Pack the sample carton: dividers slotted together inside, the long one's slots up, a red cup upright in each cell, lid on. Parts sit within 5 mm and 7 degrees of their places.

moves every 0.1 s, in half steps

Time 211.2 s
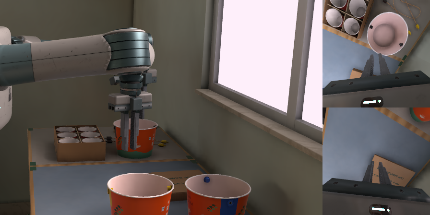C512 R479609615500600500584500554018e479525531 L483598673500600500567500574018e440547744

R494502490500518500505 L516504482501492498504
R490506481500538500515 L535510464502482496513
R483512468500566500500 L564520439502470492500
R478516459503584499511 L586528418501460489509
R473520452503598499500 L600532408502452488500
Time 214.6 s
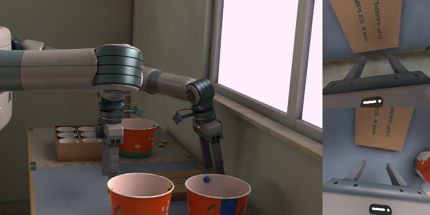C512 R466628591499600500529500404080e475533512 L548627616525597508471500596080e473561674

R497548501e505530503 L507546504500500500500
R497532501 L496530500
L486516497499500502500
R499506502 L471506491496500512500
L458502489493500521500
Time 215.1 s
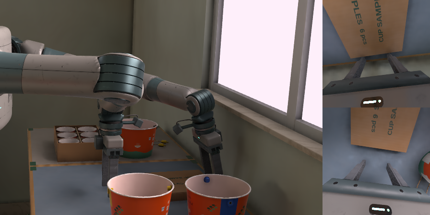C512 R466635591499600500529500404080e476537513 L547634616524597508471500596080e472565673

R502500501 L449502485489500530500
R505498503 L449504485490500533500
R507498504 L455502488490500528500
R509498505 L464500490493500521500
R509498505 L474498493495500513500
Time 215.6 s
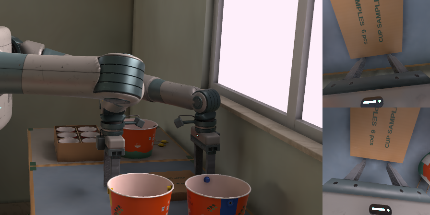C512 R467635591500600500530500404080e476538513 L538635613503600501471500596080e472566670

R509498505 L482498495
L489498499
R504494502 L493494501
R501478503 L492478503
R500458504501496498500 L488458510500496500500
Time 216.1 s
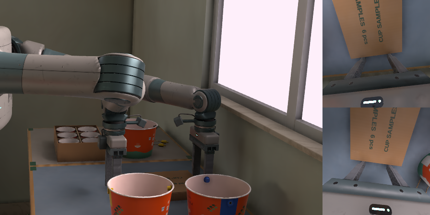C512 R468635592499600500530500404080e476537513 L536635613500600500470500596080e472566670

R494432512501486498500 L473432542500486500500
R487416520501474498500 L455416578500474500500e494470603
R483404532501464498500 L438406610499464502500
R483402536501458498500e496430525 L429402623499458502500
R484402539500456500500e497434528 L424402627499456502500
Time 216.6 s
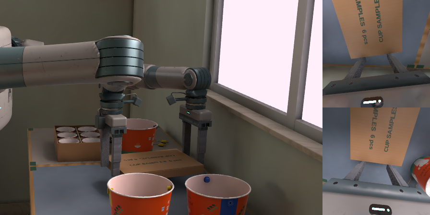C512 R466621595500600500544500410080e476526516 L530620626501600500456500590081e470560691

R486404540500456500500e496438529 L420404627499456502500e456456640
R488412545500454500500e498450538 L411412632499454502500e445446645
R491422552501450498500 L403424639499450502500e428430654
R494440560501444498500 L389442647498444504500e414442656
R497458566501442498500 L377458653498442504500e398460652
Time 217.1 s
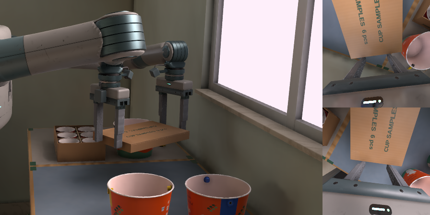C512 R463601605500600500574500433081e475515524 L511601657502600500426501567081e458548723

R500478574500440500500 L368478652498440504500
R503486581500438500500 L366488649500438504500
R506492589502438501500 L361494644501438503500
R507496594503438499500 L359498636501438503500
R510498602503438499500 L358498629499438502500
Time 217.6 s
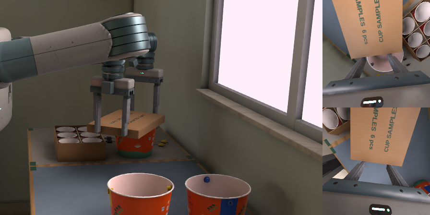C512 R464599620499600499595501467081e478517539 L487599687501600500405501533081e429547753

R512498608501438498500e505514602 L356498621499438502500e328490593
R511498614501438498500 L358496613499438502500
R511496614503442499500 L363496602499440502500
R508498601503450499500 L383498581498450504500
R506498580503462499500 L411498557499462502500
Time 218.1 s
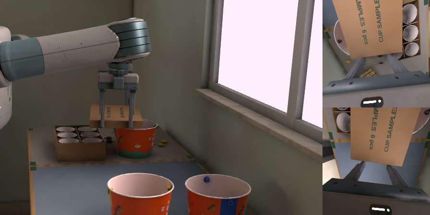C512 R466599644499600499599501515080e478520561 L456599714501600500401501485081e393545770

R504498549503478499500 L448498531501478503500
hold
R500498509 L491496500
hold
hold
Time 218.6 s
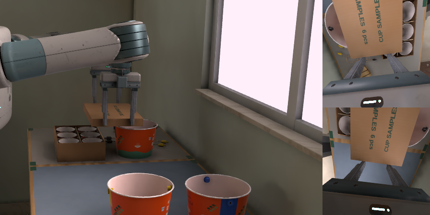C512 R467599650499600499597501525081e477522566 L449599719500600501403500475081e385544771

R496498503501500498500 L498498495498500499500
L498498495
hold
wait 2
L498498495
Re501496503 Le500488500
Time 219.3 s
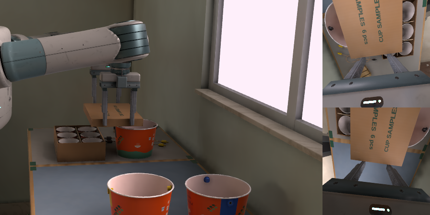C512 R467599650500600499597501525080e477522566 L449599719500600500403500475081e384544771

Re503492504 L498500495e500480500
R497498501e504488505 Le500474500
R497500501e503488506 Le500472500
Re503486506 Le500468500
Re503486506 Le500464500
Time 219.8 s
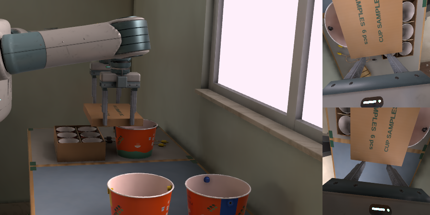C512 R467599650500600499597501525080e478519567 L449599719500600500403500475081e384539772

Re503484506 Le500460500
Re503484506 Le500462500
Re503484506 Le501464498
Re503484506 Le503460499
Re503482508 Le503458499
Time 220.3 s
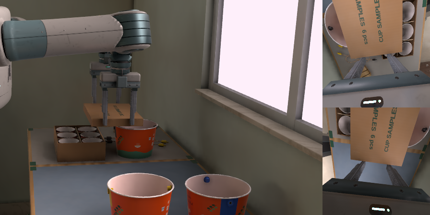C512 R467599650500600499597501525080e478515568 L449599719500600500403500475081e383530772

Re503482508 Le505458498
Re501484507 L498498495e505462498
R497498501e502486505 Le505468498
Re500490504 Le505474498
R497496501e500492504 Le505480498
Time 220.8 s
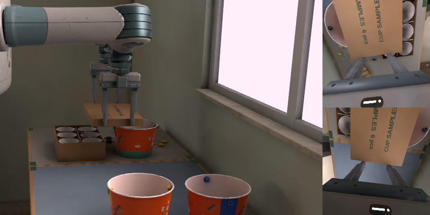C512 R467599650500600499597501525080e479511569 L449599719500600500403500475081e384522771

Re499494506 L498496495
hold
hold
hold
R479492505502502501500 L482490500500502500500
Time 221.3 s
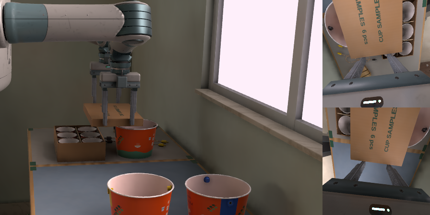C512 R467599650500600499597500525080e479510569 L449599719500600500403500475081e384521771

R460488513504502502500 L461484505501502503500
R428484521504502505500 L431476516502502505500
R406482530503500506500 L406474521501500507500
R387488536504500509500 L387476527503500508500
R382500535504500509500 L381488528503500508500
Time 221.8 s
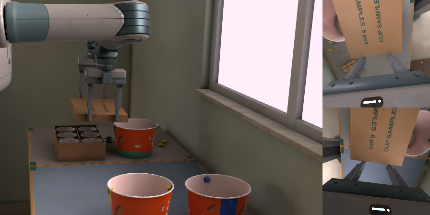C512 R454597654497600501597503525081e477509574 L436595723496600502403497475081e371517773

R393534532504502509500 L397522525503500508500
R415566525503502508500 L417556517501500507500
R446588517 L447582511
R469590511503500504500 L471588503
R487572504 L488572498
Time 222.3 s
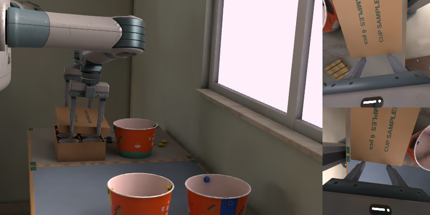C512 R437611659492600502596507525080e475519582 L420608728492600503404493474080e359514773

R493554501 L494552495
R496536500 L497536494
R495528502 L497528494
R491518504 L492520498
R485510508 L487510500
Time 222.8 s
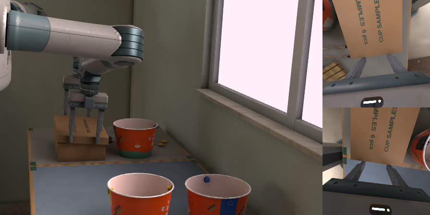C512 R437618659492600502596507526080e474526583 L419615728492600503404493474080e362516773

R482502509 L484502501
R480500508 L484500501
R486504506498502495500 L488512498498502495500
R491512504498502490500 L492528498497502489500
R496524503498500487500 L496542495496500487500
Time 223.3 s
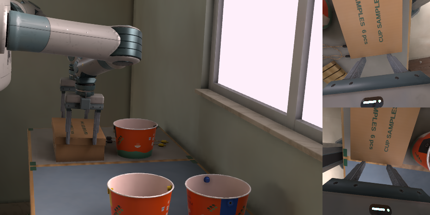C512 R434620660495600501597505525080e473526587 L416619729495600502403496475080e358514772

R499528502498500487500 L498546495493500487500
R500522500 L499534493496500491500
R498512499
R500502491 L496504503
R500496482 L494496511
